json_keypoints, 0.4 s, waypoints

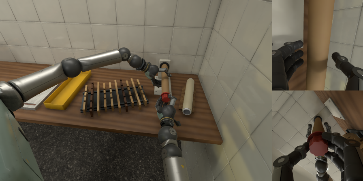R 727 -48 121, 79 62 -1, -38 47 -80, 33, tips 0 -24 145, 23 18 146, 0 27 147, -23 18 145. L 876 77 122, 64 -50 -58, 37 -47 80, 63, tips 0 41 145, 23 -39 147, 0 -39 147, -23 -39 147. Base. Camera 206 -361 630, 55 57 -61, 72 -69 0
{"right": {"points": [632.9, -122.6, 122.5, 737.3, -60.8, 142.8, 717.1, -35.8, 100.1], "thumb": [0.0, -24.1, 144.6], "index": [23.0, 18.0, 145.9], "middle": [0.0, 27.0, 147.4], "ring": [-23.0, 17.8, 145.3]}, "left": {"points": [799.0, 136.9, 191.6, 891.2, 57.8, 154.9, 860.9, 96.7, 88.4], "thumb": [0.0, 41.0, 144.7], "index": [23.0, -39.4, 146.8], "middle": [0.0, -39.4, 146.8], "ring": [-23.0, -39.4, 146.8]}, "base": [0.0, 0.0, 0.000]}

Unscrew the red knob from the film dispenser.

{"right": {"points": [632.3, -122.2, 121.0, 722.7, -42.9, 138.5, 730.3, -52.9, 101.9], "thumb": [0.0, -17.2, 142.5], "index": [23.0, 18.3, 146.0], "middle": [0.0, 18.3, 145.3], "ring": [-23.0, 17.5, 145.3]}, "left": {"points": [798.9, 137.2, 191.6, 891.2, 57.9, 155.1, 860.7, 97.0, 88.1], "thumb": [0.0, 41.5, 144.8], "index": [23.0, -39.8, 146.8], "middle": [0.0, -39.8, 146.8], "ring": [-23.0, -39.8, 146.8]}}
